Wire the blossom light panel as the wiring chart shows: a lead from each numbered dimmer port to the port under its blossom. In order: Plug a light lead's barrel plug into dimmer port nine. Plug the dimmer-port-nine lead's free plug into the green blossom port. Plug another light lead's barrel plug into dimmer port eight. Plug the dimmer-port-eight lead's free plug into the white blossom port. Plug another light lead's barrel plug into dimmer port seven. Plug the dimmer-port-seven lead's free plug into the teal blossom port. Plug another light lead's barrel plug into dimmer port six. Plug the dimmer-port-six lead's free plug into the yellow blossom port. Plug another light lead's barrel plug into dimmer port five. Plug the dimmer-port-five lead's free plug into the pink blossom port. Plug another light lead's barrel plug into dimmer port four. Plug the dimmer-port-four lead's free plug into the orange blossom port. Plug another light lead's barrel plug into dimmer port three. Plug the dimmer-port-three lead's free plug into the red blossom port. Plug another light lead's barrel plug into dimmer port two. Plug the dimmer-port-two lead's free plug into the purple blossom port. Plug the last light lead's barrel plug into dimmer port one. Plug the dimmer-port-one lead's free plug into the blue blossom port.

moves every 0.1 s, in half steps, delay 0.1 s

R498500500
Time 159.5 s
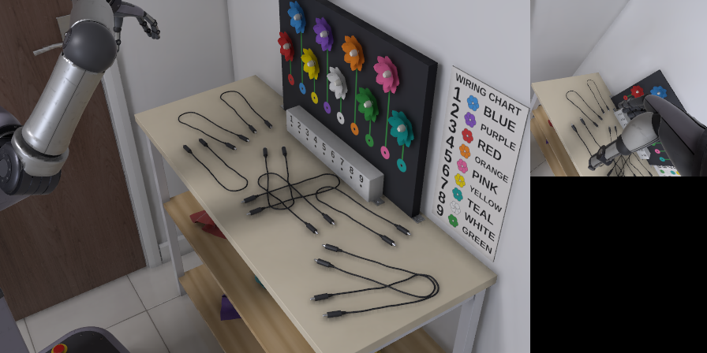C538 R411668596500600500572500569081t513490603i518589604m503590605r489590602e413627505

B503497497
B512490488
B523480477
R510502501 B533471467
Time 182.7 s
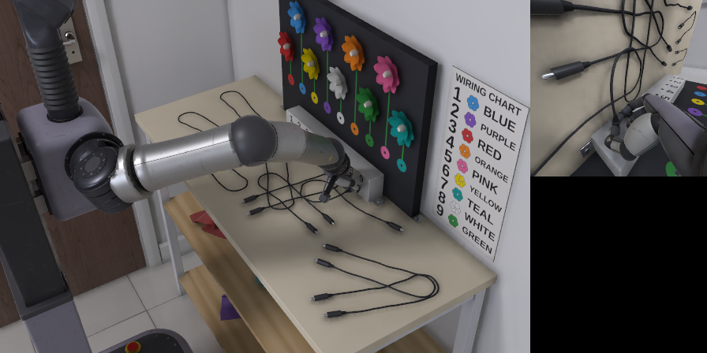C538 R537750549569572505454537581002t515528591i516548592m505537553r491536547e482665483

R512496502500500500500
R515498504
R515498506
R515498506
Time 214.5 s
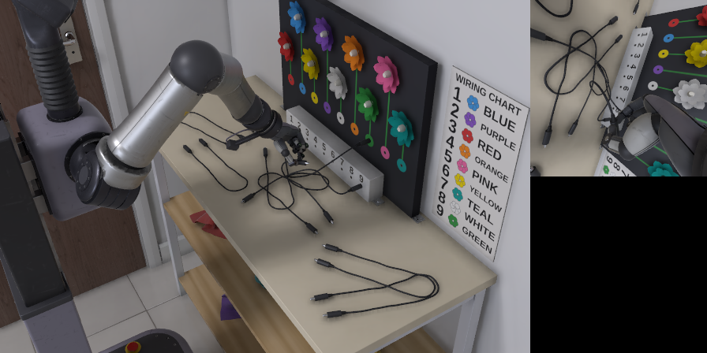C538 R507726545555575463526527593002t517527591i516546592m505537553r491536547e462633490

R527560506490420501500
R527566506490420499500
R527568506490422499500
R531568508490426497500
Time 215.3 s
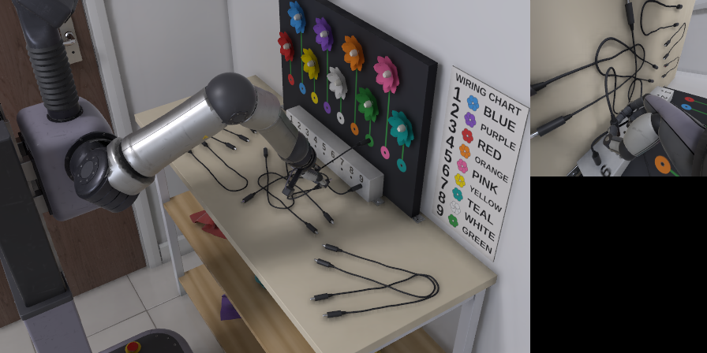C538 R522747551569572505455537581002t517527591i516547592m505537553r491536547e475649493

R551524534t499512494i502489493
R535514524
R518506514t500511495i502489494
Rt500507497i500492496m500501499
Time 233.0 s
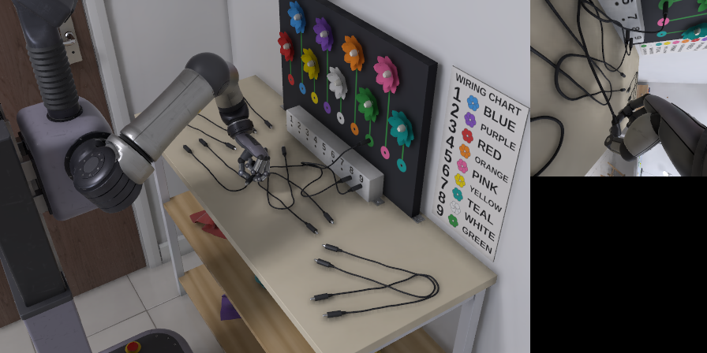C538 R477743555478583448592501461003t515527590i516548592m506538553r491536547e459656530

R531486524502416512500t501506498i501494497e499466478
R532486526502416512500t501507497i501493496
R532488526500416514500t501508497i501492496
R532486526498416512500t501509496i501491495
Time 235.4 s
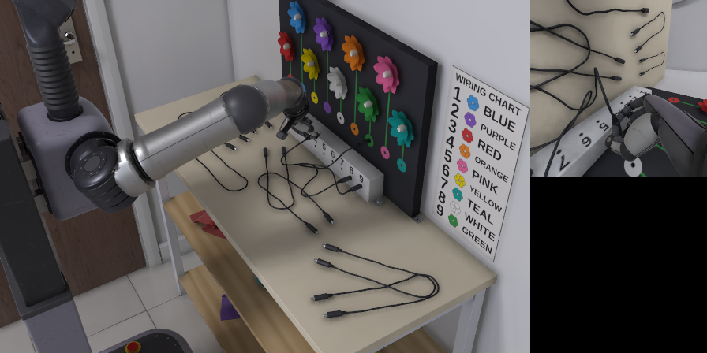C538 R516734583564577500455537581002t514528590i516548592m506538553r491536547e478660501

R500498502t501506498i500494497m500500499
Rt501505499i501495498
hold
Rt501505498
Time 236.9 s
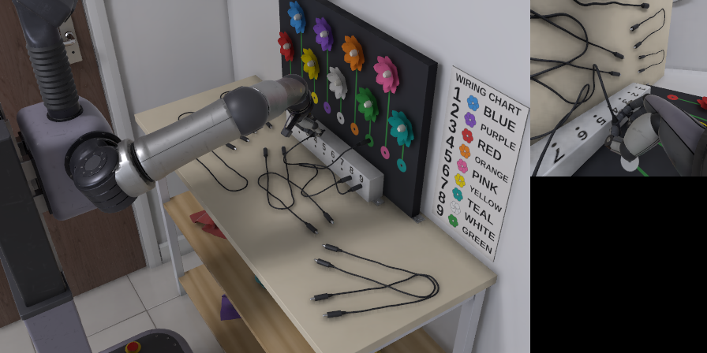C538 R519732585565576501454538581002t514528590i516548592m506538553r491536547e478662503

R533478520503498496500
R524484517
R518490512
R511496509
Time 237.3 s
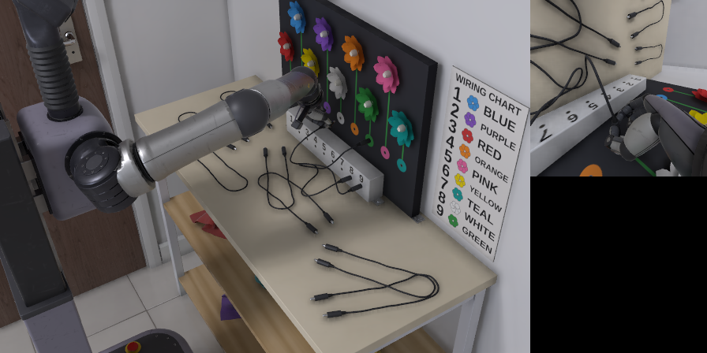C538 R525729588567575503454537581002t514528590i516548592m506538553r491536547e478665506

R509498507
R507498505
R505498505
R505498505
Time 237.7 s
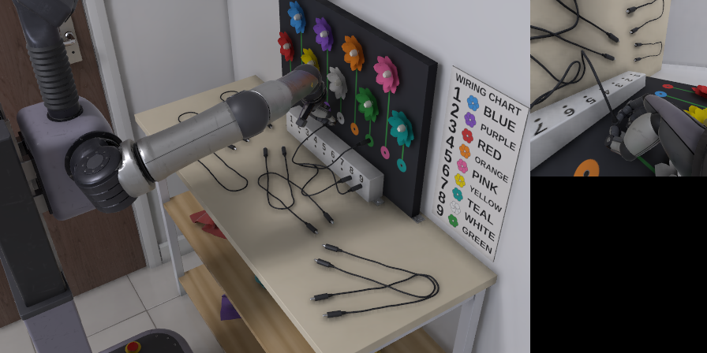C538 R527728589567574503454537581002t514528590i516548592m506538553r491536547e478666507

R504498503
R504498503
hold
hold
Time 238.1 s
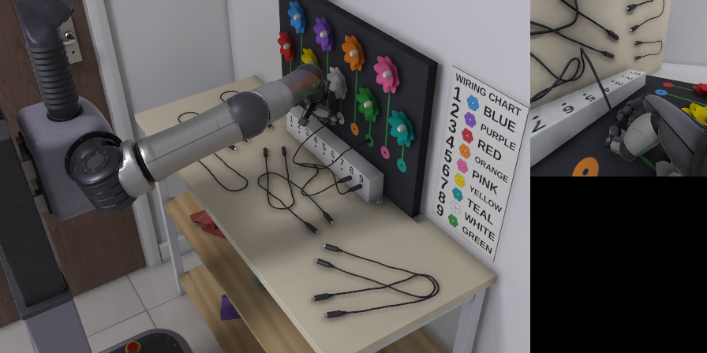C538 R528728590567574504454537581002t515528590i516547592m506538553r491536547e478667508

R498496502
Rt501506497i501494496
R498494502t501507497i501493496
Rt501506498
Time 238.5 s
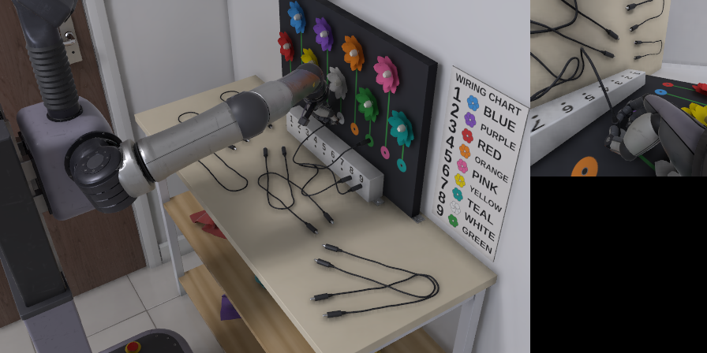C538 R528728590567574504454537581002t515528590i516547592m506538553r491536547e478667508

Rt500505498i500495497
Rt500506498i500494497
Rt500507497i501493496
Rt501508496i502492495
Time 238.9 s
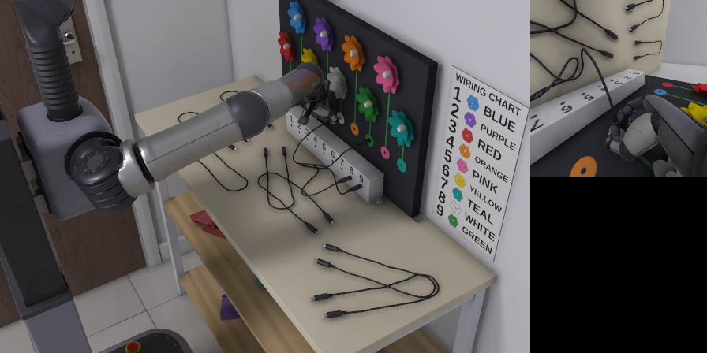C538 R528728590567574504454537581002t515528590i515548592m506538553r491536547e478667508

Rt501511495i502489494
Rt502515492i503485490
Rt501511495i501489494
R500498502t500510496i500491495
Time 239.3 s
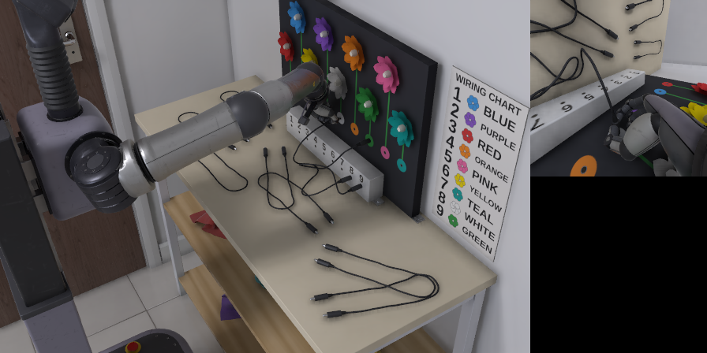C538 R528728590567574504454537581002t515528590i516547592m506538553r491536547e478667508

R506496501t501511495i502490494
R508494501t501513493i503488492
R510496501t501514493i502486491
R512498500t501516491i503485489
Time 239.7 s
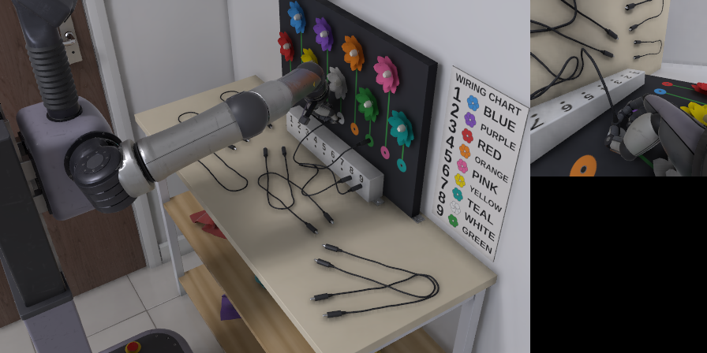C538 R528728590567574503454537581002t515528590i515548592m506538553r491536547e478668508

R514500500t502518490i504483488
R514502502t502519489i503481486
R515500504i504481486
R515498506
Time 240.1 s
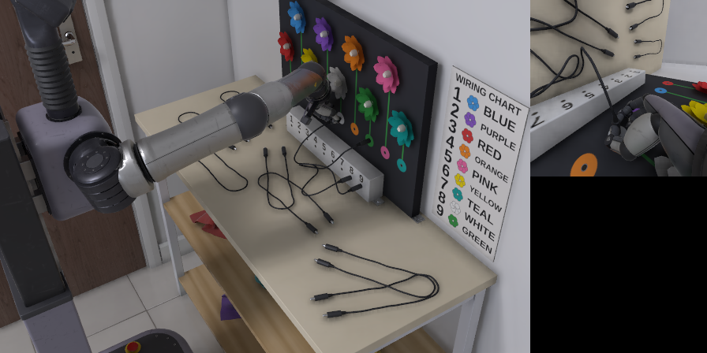C538 R529728590566575503454537580002t515528590i516548592m506538553r491536547e478669509

R515496508
R517494508
R515494506
hold
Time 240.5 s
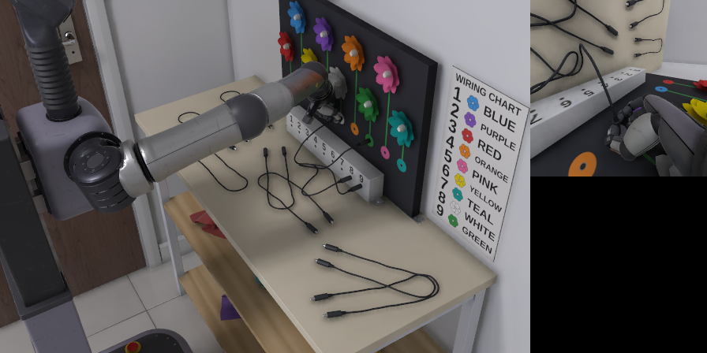C538 R530728591566575503454538580002t516529590i516548592m506538553r491536547e478670510

R514494502
R516494502502500498500
R516496502
R514496502
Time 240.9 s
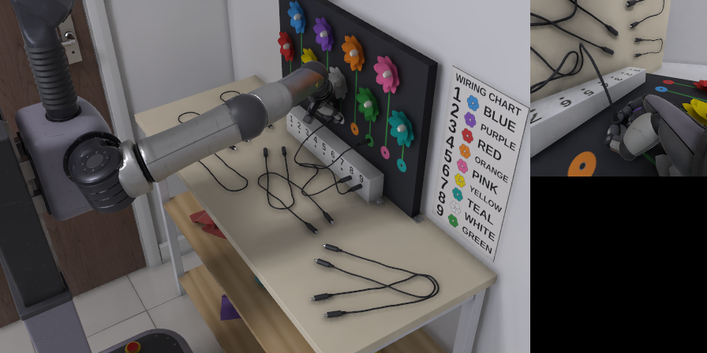C538 R530728591567575504453538580001t516529590i516548592m506538553r491536547e478670511

hold
hold
R504496501
R498496502
R494496501
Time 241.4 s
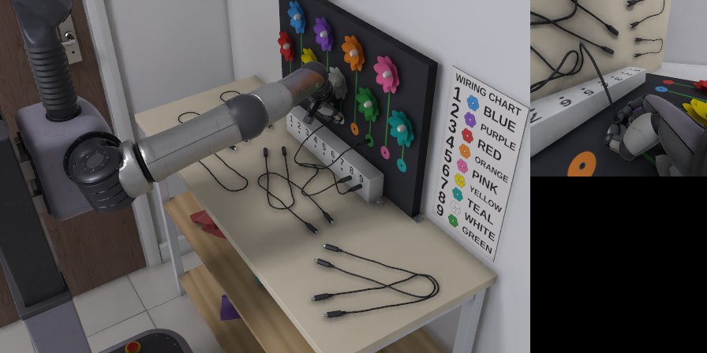C538 R530728591567574504454538580001t516529590i515548592m506538553r491536547e478670510

R492496499
hold
hold
Rt502517490i504483487m500500499
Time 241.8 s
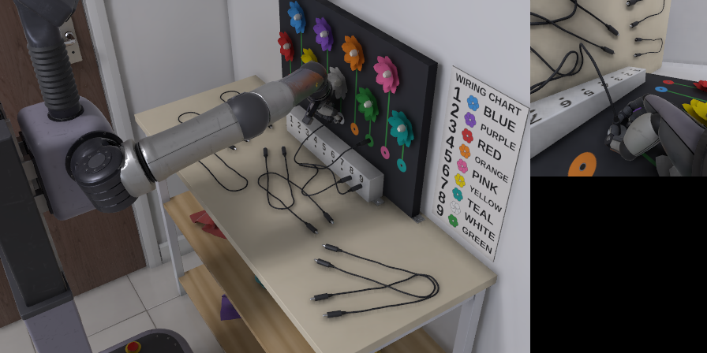C538 R530728591567574504454537580001t515529590i515547592m506538553r491536547e478669509

Rt502518489i504482486
Rt502519488
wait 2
Rt501510495i502489494
Rt500499500i500499500
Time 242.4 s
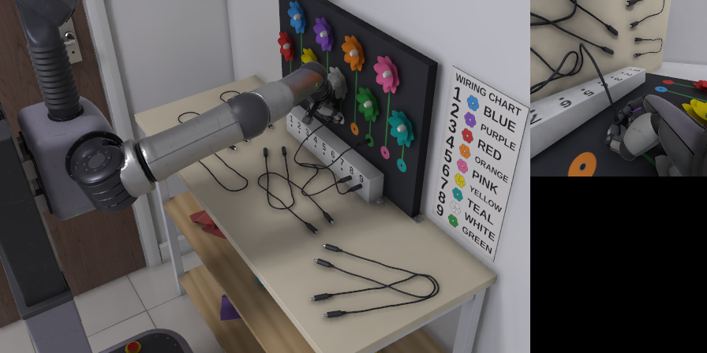C538 R530728591567574504454537581001t515529590i516548593m506538552r491536547e478668509

Rt500498500i500501500
Rt500497500i500503500
Rt500497500i500504499
Rt499493501i499509499m500499503r500499502
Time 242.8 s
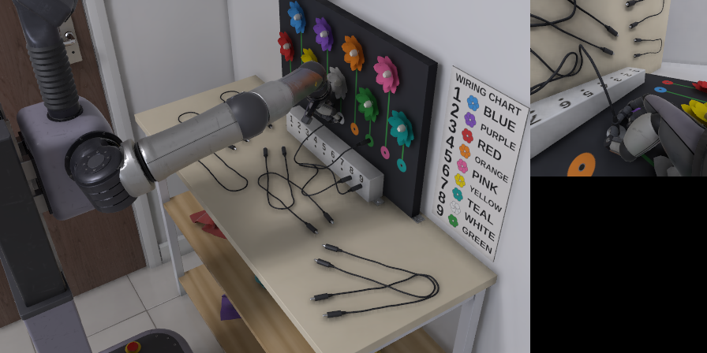C538 R530728591567574504454537581005t515526590i515550593m506538552r491536547e478668509

Rt499495501i499507499m500499505r500499504
Rt499498500m500500506r500499504
Rm500500505r500499505
Rm500500505r500499504
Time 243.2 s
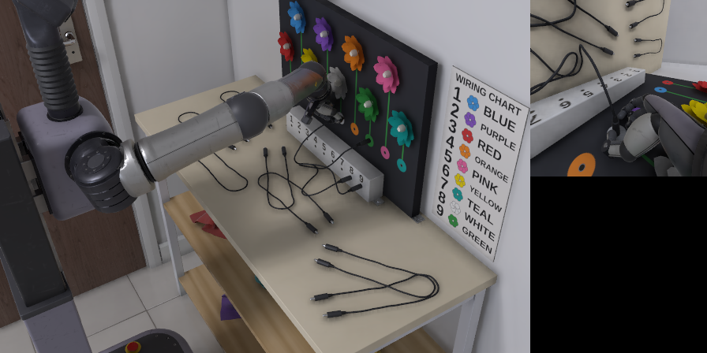C538 R530728591567574504454537580013t514521591i514557592m506537558r491535551e478668509

hold
Rr500500502
R496494501
R494490501m500500501
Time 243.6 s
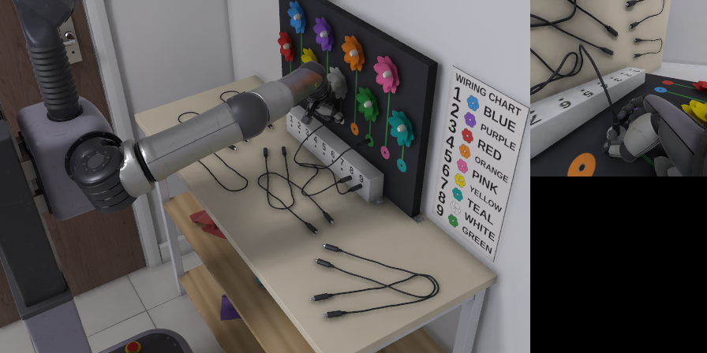C538 R530728591567574504454537580013t514521591i514558592m506537562r491534555e478668509

R488482502
R480476501e499484490
R465470493e501472478
R447464483
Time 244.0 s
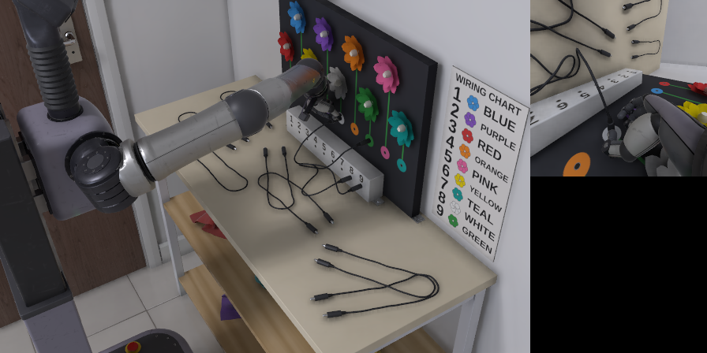C538 R527724591567574504454538580013t514521591i514558592m506537562r491534555e478665508

R431458467
R419452450
R406452434500504500500
R394458419500508502500e465410418
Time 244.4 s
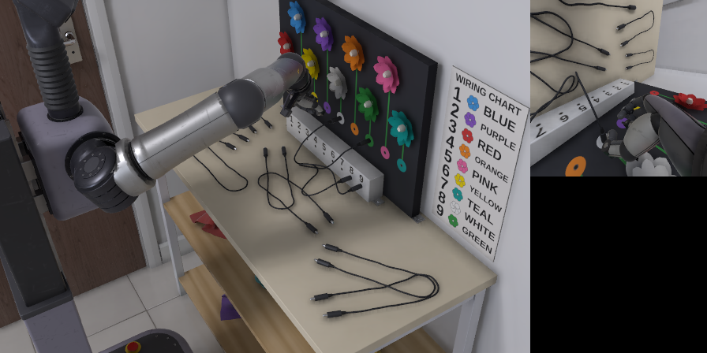C538 R514717584568574504454537581013t514521591i514558592m506537562r491534555e475652497

R396474413503518504500e455414423
R412492413507530505500e450422440
R445506421511546505500e449432464
R485512429513560504500e457448483
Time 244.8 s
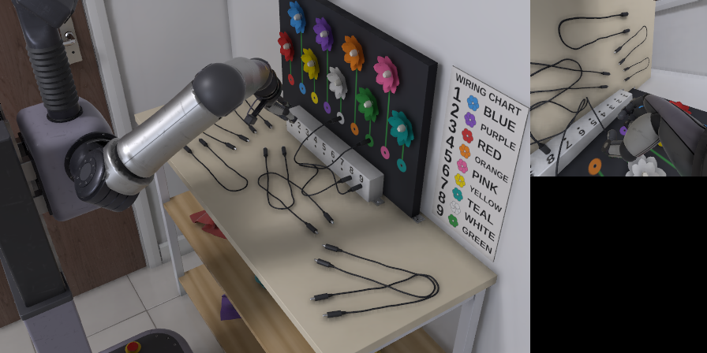C538 R499714568566575496467533588013t514521591i514558592m506537562r491534555e467638486

R516516437515570504500e471468496
R531516441518574502500e486484498
R535516443518576498500e496496497
R533514443520576495500
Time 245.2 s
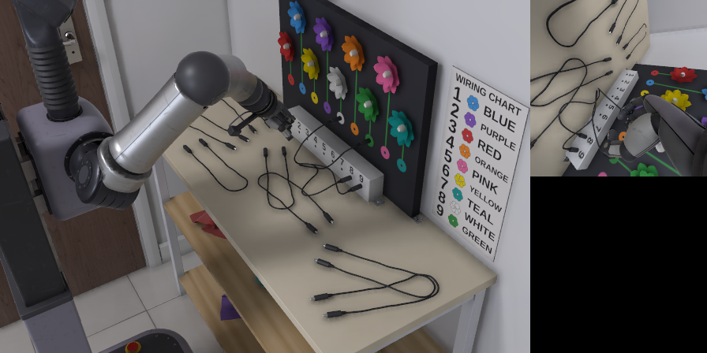C538 R503717557560577477507524597013t514521591i514558592m506537562r491534555e464634485

R533514443519576493500
R533514443517576492500
R533514443517576490500
R533514443515576488500
